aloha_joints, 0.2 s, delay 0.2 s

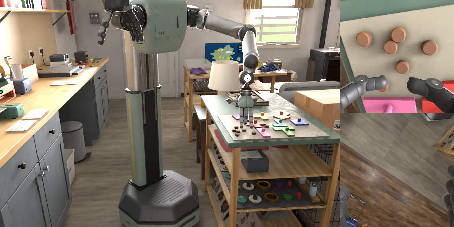R joints -6 139 1 98 -73 47 19, 430 -506 1294, 0 0 -100, 0 100 0, 126, tips 0 -75 145, 23 74 147, 0 74 147, -23 74 147. L joints 74 28 -104 82 -59 -12 90, 552 122 833, 9 -11 -99, -60 79 -14, 23, tips 0 21 129, 23 -99 132, 0 -20 130, -23 -102 130. Torso joints 839. Base. Camera 1276 -1068 1365, -69 64 -33, 69 73 -2
[1.284, 0.483, -1.812, 1.439, -1.021, -0.210, 1.571, 0.18, 0.000, 0.021, 0.129, 0.023, -0.099, 0.132, 0.000, -0.020, 0.130, -0.023, -0.102, 0.130, -0.097, 2.432, 0.018, 1.717, -1.278, 0.826, 0.328, 1.00, 0.000, -0.075, 0.145, 0.023, 0.074, 0.147, 0.000, 0.074, 0.147, -0.023, 0.074, 0.147, 0.839, 0.000, 0.000, 0.000]

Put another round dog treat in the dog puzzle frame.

[1.246, 0.465, -1.822, 1.386, -0.981, -0.216, 1.535, 0.19, 0.000, 0.022, 0.129, 0.023, -0.103, 0.128, 0.000, -0.020, 0.130, -0.023, -0.103, 0.130, -0.097, 2.432, 0.018, 1.716, -1.278, 0.826, 0.328, 1.00, 0.000, -0.075, 0.145, 0.023, 0.074, 0.147, 0.000, 0.074, 0.147, -0.023, 0.074, 0.147, 0.839, 0.000, 0.000, 0.000]
